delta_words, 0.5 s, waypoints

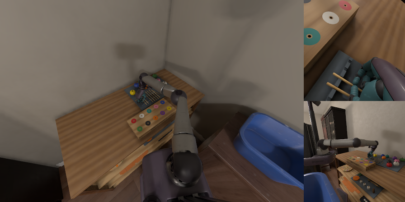R -80 739 613, 28 95 9, -75 28 -60, 0, tips 18 38 105, 19 53 108, 6 43 69, -10 40 62, -21 40 56. Base. Head -8 50. Camera 758, 0 77 64, 100 0 0

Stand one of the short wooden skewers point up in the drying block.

R right 1 up 24 tipaway 0t500501500i500498499m500500499r500501498l500501498 B500500500
